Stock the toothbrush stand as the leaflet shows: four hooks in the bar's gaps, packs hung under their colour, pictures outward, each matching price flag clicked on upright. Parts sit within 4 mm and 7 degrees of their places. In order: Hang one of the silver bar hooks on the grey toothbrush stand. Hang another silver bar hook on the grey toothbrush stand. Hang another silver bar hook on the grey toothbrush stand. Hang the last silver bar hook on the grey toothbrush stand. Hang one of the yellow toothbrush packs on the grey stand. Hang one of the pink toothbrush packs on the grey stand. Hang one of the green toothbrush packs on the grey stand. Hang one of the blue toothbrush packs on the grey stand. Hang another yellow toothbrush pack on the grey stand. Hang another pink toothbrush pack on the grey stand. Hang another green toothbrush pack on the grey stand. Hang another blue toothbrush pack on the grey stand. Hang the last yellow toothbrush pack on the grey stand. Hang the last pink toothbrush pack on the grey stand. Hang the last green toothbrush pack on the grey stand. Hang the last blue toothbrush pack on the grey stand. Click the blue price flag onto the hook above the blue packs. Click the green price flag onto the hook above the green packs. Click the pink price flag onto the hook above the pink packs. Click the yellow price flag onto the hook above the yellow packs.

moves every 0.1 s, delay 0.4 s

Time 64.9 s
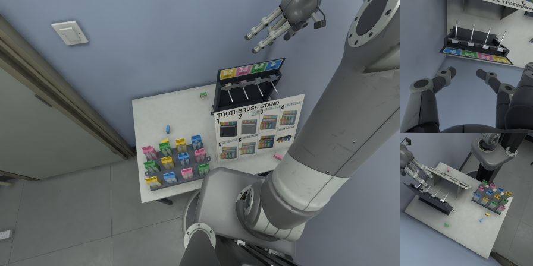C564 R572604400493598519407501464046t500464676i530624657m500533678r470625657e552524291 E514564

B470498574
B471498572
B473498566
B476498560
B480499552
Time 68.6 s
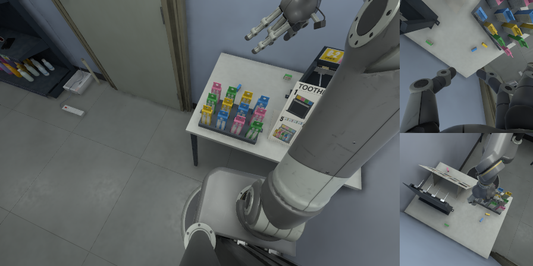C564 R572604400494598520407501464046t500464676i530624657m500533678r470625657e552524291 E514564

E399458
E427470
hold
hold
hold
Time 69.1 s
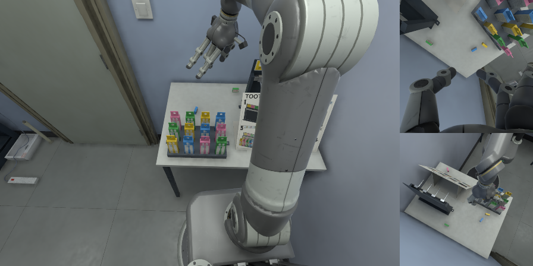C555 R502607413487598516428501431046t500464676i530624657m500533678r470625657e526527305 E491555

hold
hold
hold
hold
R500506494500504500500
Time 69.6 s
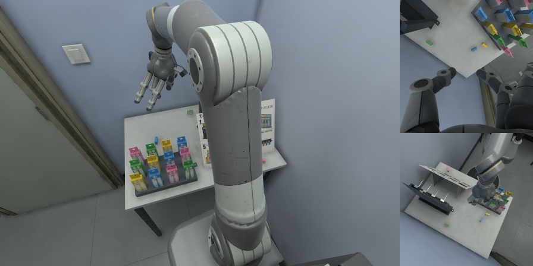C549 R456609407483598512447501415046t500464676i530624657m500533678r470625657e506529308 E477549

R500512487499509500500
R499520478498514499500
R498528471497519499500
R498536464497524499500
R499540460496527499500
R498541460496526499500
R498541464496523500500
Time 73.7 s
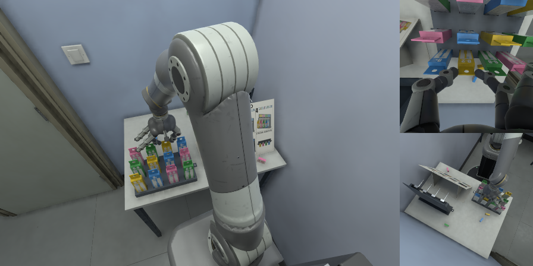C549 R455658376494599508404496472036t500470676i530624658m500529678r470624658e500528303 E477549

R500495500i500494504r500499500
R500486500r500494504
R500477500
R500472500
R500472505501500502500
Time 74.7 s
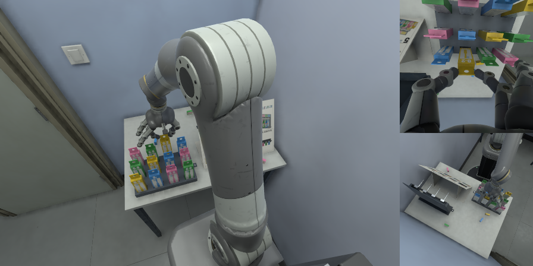C549 R455646377492599509404495472034t500471676i530609669m500528678r470609668e504526298 E477549

R549496542498502497500
R554499537499503498500
R556501531501504499500
R559504527503506499500
R559507522504505499500e511503507
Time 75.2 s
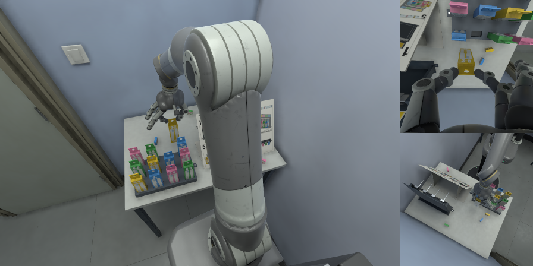C549 R466639396492599509405495470034t500471676i530609669m500528678r470609669e505528306 E477549

R557510518e511504509
R548512514501499499500
R538512512499496500500
R523509508497495501500
R512505505
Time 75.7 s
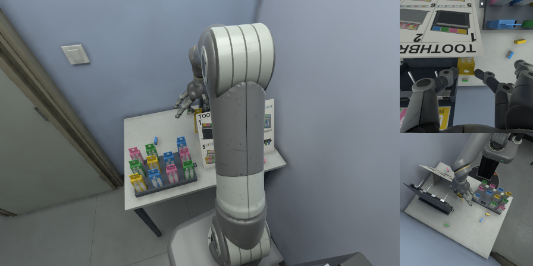C549 R498640413495599512402497478034t500471676i530609669m500528678r470609669e511532315 E477549

R504502502499499500500
R501500500
hold
hold
hold
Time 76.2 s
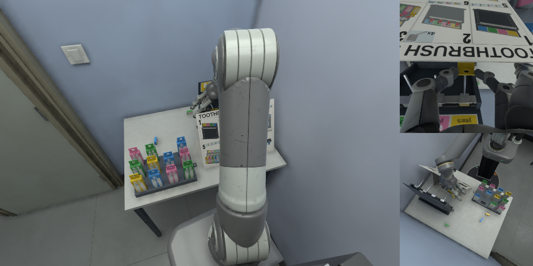C549 R515645419493599509404496473034t500471676i530609669m500528678r470609669e516535322 E477549

R500500500
hold
hold
hold
R499500505500498500500m500496499
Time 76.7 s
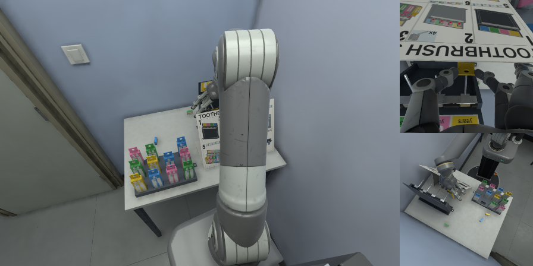C549 R516645419493599509404496473034t500471676i530609669m500528678r470609669e517536323 E477549

R497501511501497500500i500501500m500497499
R496501515t500502499i500502499r500502499
R495500515500499500500i500503498r500503498
R495499516i500503498m500497500r500503498
R495500517i500503498r500503498
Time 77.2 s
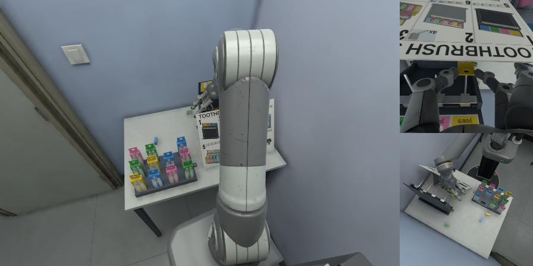C549 R516645420493599509404496472034t500471676i530609669m500528678r470609669e517536324 E477549

R495500517t500502500i500503498m500498500r500503498
R495500516m500497499
R495499517i500502498r500502498
R495500516
R497502512
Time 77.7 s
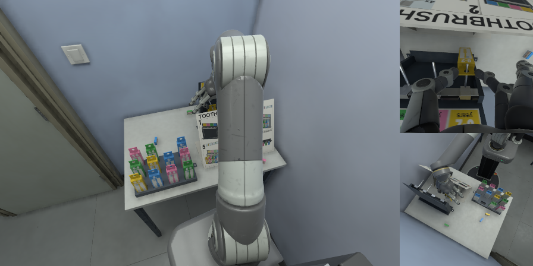C549 R513646429493599509405496470035t500471675i530613666m500529678r470612667e516541330 E477549

R498503508r500501499
hold
hold
hold
hold
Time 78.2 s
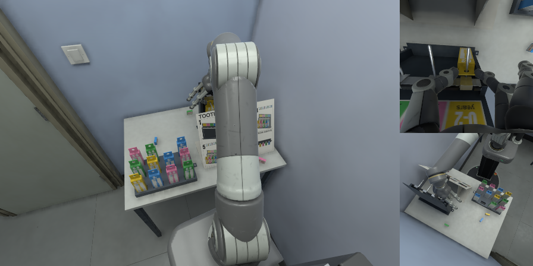C549 R511646437493599509405496470035t500470676i530615664m500529678r470615664e515547337 E477549

hold
Rt500501500m500499500
Rt500499500m500499500
Rt500498500m500502500
Rt500497500m500503500
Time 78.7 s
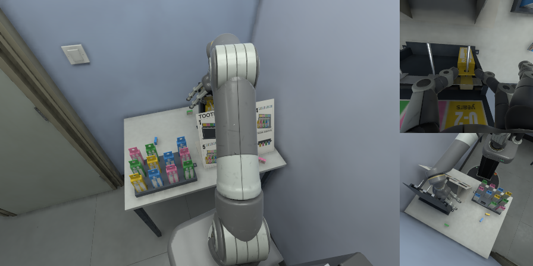C549 R511646438493599509405496470035t500470676i530615664m500529678r470615664e515547338 E477549

Rt500496500m500504500
Ri500502499m500502500r500502499
Ri500505496m500501500r500505496
Ri500507495r500507495
Ri500506495r500506495
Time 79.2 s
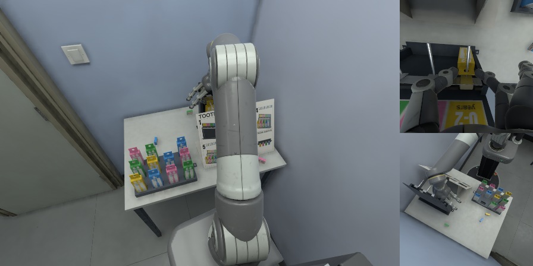C549 R511646438493599509405496470038t500469676i530615664m500530678r470615664e515547338 E477549

Ri500504496r500504496
Rr500502498
Ri500504496
Ri500505496
hold
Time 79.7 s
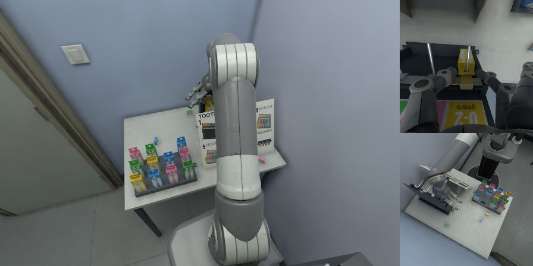C549 R511646438493599509405496470044t500466676i530623659m500532678r470622659e515547338 E477549

Ri500505496
R500496499t500499500i500502498m500501500
R501488497
R501481494
R501478492i500502498
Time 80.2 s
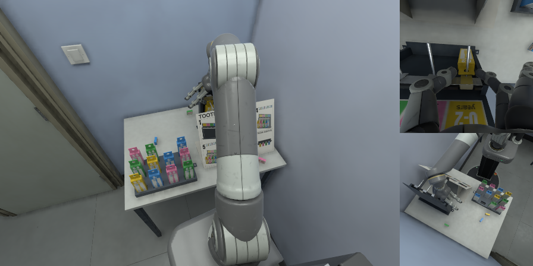C549 R511646438493599509405496470044t500465676i530623659m500532678r470624657e515547338 E477549

R497476484499500501500
R491475472499501502500
R484475460499501503500
R480477451499501503500
R477482447498501502500
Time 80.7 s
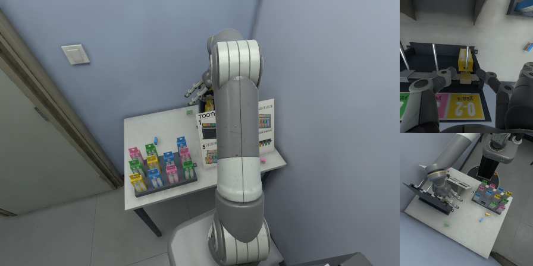C549 R511639436493599509405496470045t500465676i530623659m500533678r470624657e515544334 E477549

R476486445498501502500
R475494444498501503500
R475504445498500504500
R475514447497500504500
R475521449497500504500
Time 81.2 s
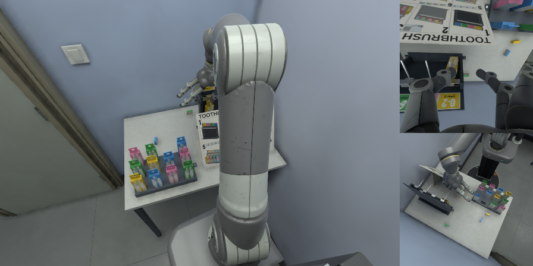C549 R502627413489599509405491471045t500465676i530623659m500533678r470624657e515530313 E477549

R475526451498500504500
R477528454498500504500
R481527462498499503500
R486525472498499503500
R492520483
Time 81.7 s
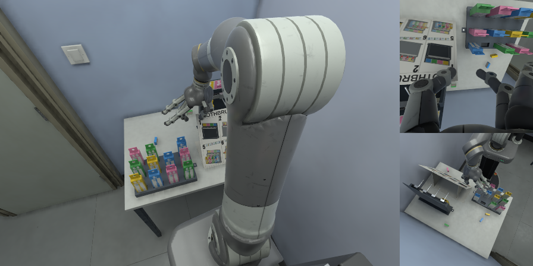C549 R488631384482598506405485473045t500465676i530623659m500533678r470624657e517522290 E477549

R496512492
R499506497
hold
R500501500
hold
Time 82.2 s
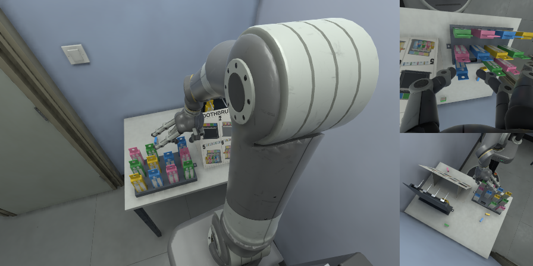C549 R479645365477597504406479473045t500465676i530623659m500533678r470624657e517521284 E477549

hold
hold
R500508500
R500517500
R499521501
R500519500
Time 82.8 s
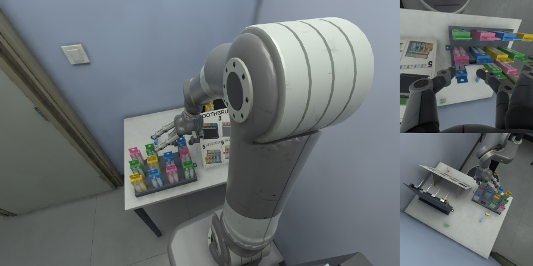C549 R479646364477597504406479473045t500465676i530623659m500533678r470624657e517522285 E477549

R501516499
R500513500
R500508500
R500503500
hold
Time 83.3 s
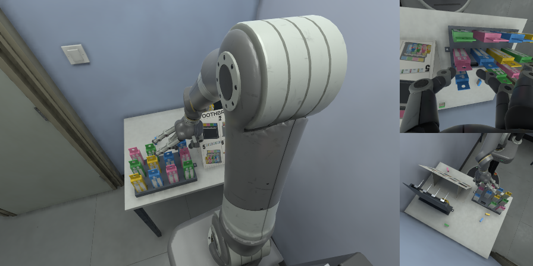C549 R478655364477597503406479472045t500465676i530623659m500533678r470624657e515523290 E477549

hold
hold
Rt500506500i500502498m500494500
hold
hold
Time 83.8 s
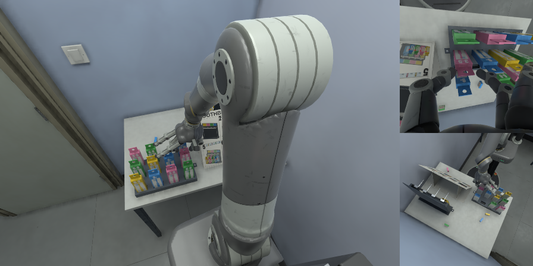C549 R478658364477597504406479473045t500465676i530623659m500533678r470624657e515523293 E477549

Rt500502499m500498499
Rt500503499i500500499m500494498r500496504
Ri500497502r500493506
Rt500504499i500496503r500493506
Ri500498502r500494505
Rr500493505
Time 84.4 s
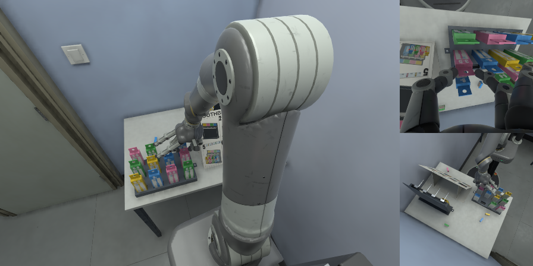C549 R478658364477597504406479473037t500469676i530622659m500529679r470624657e515523293 E477549

Ri500502498
hold
R500495500i500501499r500496503
R500486500
R500477500
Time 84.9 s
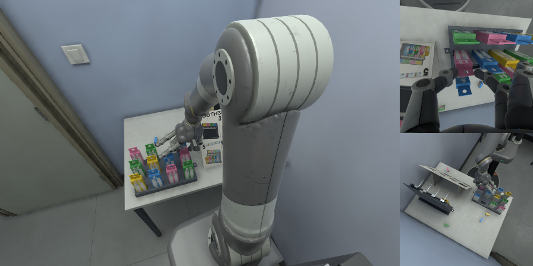C549 R478658364477597504406479473035t500469676i530614666m500528678r470616664e515523293 E477549

R500471500
R502467503
R507463506
R514456511499501499500
R520449517
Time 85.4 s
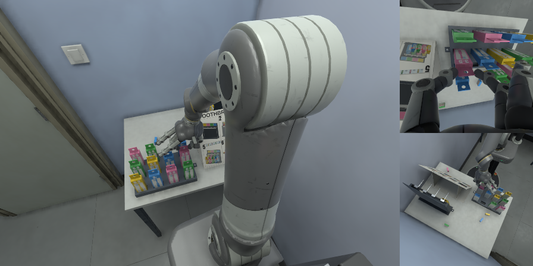C549 R478653364477597504406479472035t500469676i530611668m500528678r470610669e516522289 E477549

R524445521499500500500
R527445524498500500500
R528446528
R527449532499500500500
R528451535
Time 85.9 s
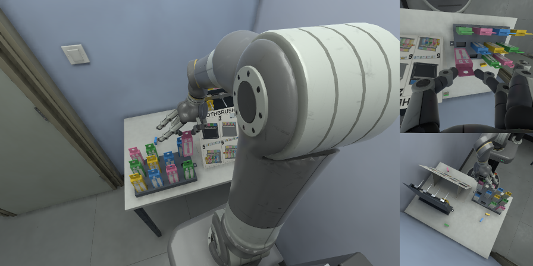C549 R484630369477597504406479473035t500469676i530612668m500528678r470609669e519521279 E477549

R528454538
R527461542
R525471545
R525486546502500500500
R524503546504500501500
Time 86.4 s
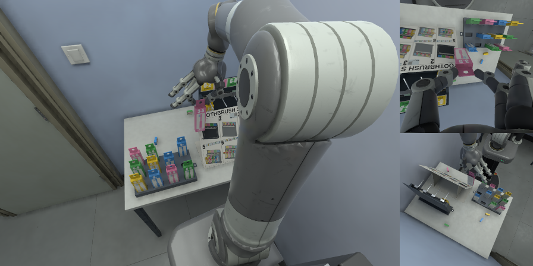C549 R499600384477597503406478473035t500469676i530612668m500528678r470609669e520521284 E477549

R524520543503501500500
R526536539501501497500
R524549529497501496500
R521558517492502496500e499521537
R516564507492504498500
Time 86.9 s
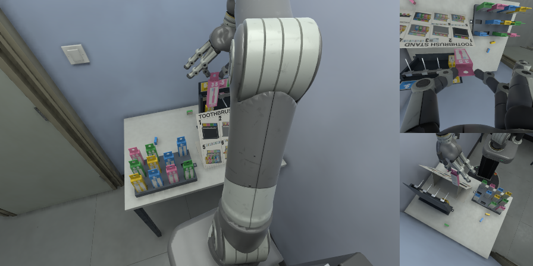C549 R513588408476597505406478473035t500469676i530612668m500528678r470609669e520527307 E477549

R511567501496506501500
R513563498499506503500
R516559501501504503500
R517550506504500502500
R516537509508494501500
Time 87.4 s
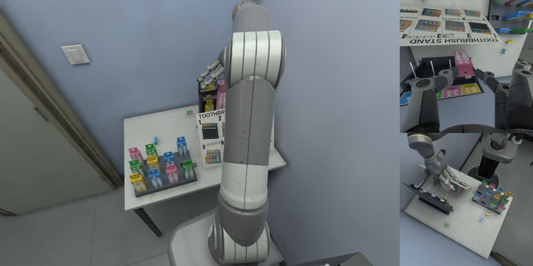C549 R525615421481598496404481478035t500469676i530612668m500528678r470609669e521538326 E477549

R513521507509492500500
R508510504506494500500
R503503502503497500500
R501501501
hold
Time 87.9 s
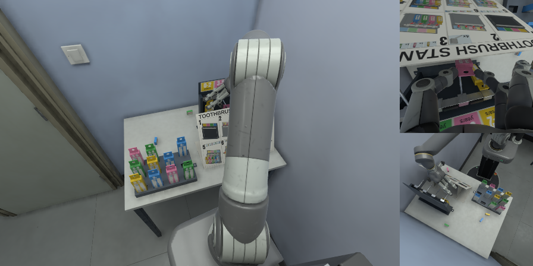C549 R533644423477597500405477479035t500469676i530612668m500528678r470609669e526543333 E477549

hold
hold
hold
R498501506501499501500m500496499r500501499
R496501512t500503499i500505496r500502498
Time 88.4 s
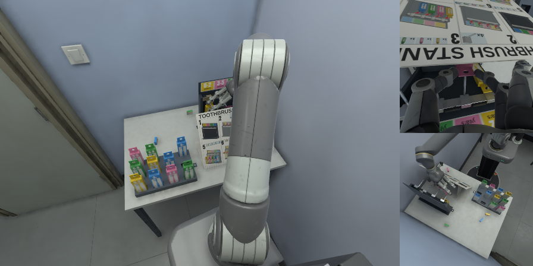C549 R535646425477597504406478473035t500469676i530612668m500528678r470609669e527543333 E477549

R496501515m500497499
R495501516i500506495m500497500r500502498
R495500517501500501500i500506495r500503498
R495500517t500502500r500503498
R496500516i500507495m500497499r500503498
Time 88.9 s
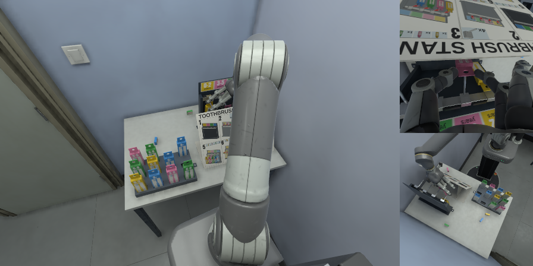C549 R534647427476597505407478472035t500469676i530612668m500528678r470610669e528544335 E477549

R495500516
R495499516r500502499e496513513
R496500516
R496502512500500501500r500501499
R498503508i500503498
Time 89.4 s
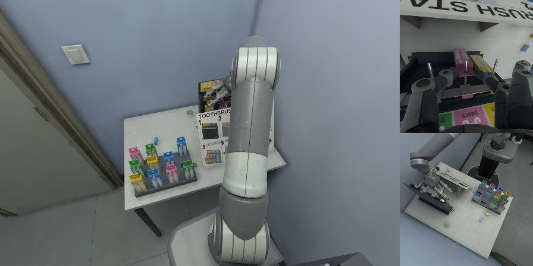C549 R531647436475597505407477472036t500469676i530613667m500528678r470613666e528551341 E477549

hold
R499500501
hold
hold
Ri500499500m500498500
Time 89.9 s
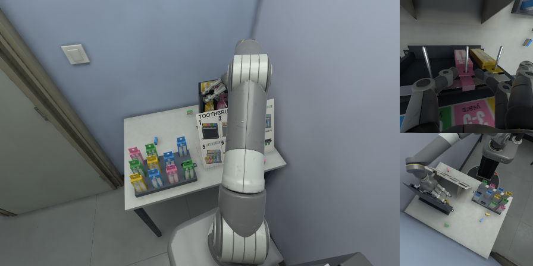C549 R529647443474596504407476472036t500469676i530618663m500528678r470615665e527557347 E477549

Rt500501500i500499500m500499500
Rt500499500i500501500m500501500
Rt500497500i500501500m500502500
Rt500496500i500500501m500503500
Ri500500501m500503500
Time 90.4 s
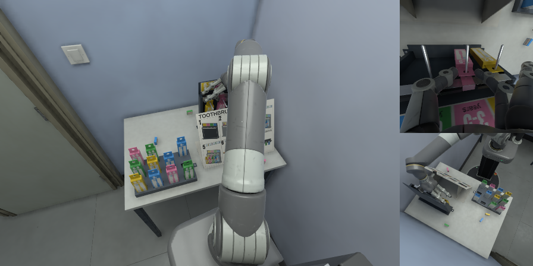C549 R529647444474596505407476472036t500469676i530619662m500528678r470615664e527557347 E477549

Ri500501499r500503498
Ri500504497r500506495
Ri500505496r500507494
Ri500504497r500506495
Rr500504497
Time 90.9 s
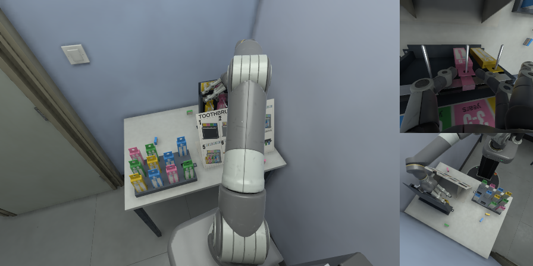C549 R529647444474596505407476472042t500466676i530619662m500531678r470615664e527557347 E477549

hold
Ri500502498r500501499
hold
hold
Ri500503497
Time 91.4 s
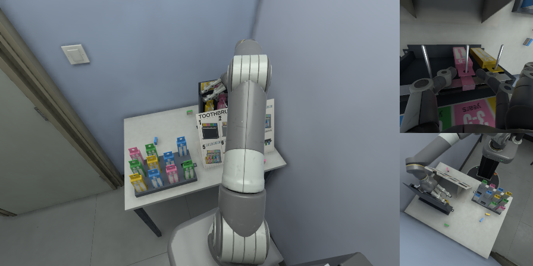C549 R529647444474596505407476472044t500465676i530623659m500532678r470623658e527557347 E477549

hold
hold
hold
hold
hold
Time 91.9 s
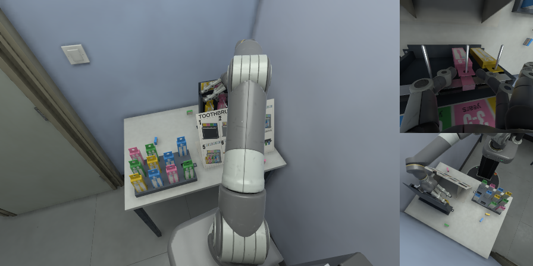C549 R529647444474596505407476472044t500465676i530623659m500532678r470624657e527557347 E477549

R501492497
R501483495
R500477492
R496477489500500499500
R485480483
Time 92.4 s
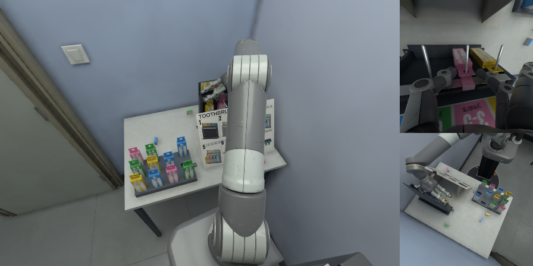C549 R529647444474596505407476472044t500465676i530622659m500532678r470624657e527557347 E477549

R472484476
R460490469499499500500
R452496466499498500500
R448500465
R446501465499498499500
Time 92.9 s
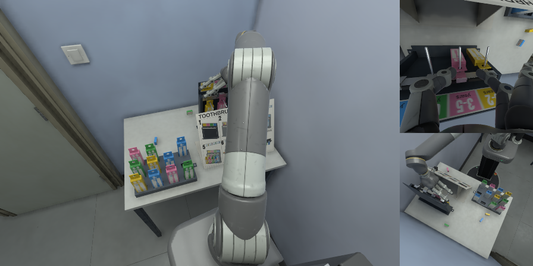C549 R526637438475597505407477472044t500465676i530622659m500532678r470624657e525549340 E477549

R446501465
R447502465499498500500e482486474
R447502464499498500500
R448503464
R449504462
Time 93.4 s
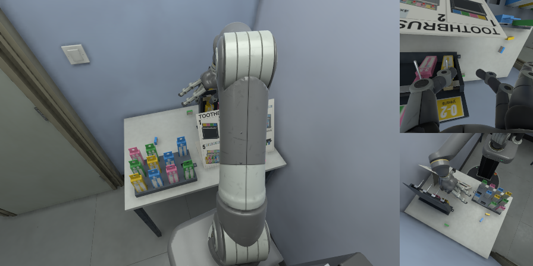C549 R500635420475597504407478469044t500465676i530622659m500532678r470624657e516536324 E477549

R451505460500500500500
R451506459500501500500
R452506459500502500500
R453508460499502500500
R456510462499502500500
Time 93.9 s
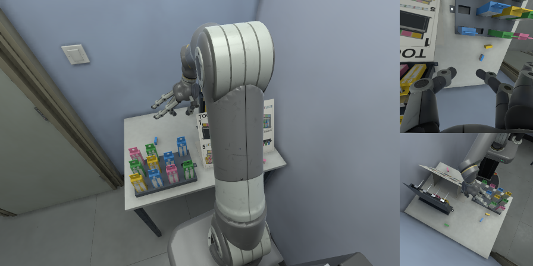C549 R471636400476597503408478468044t500465676i530622659m500533678r470624657e508529309 E477549

R464513468500501500500
R474514476500501500500
R485511487
R494508495
R498504498
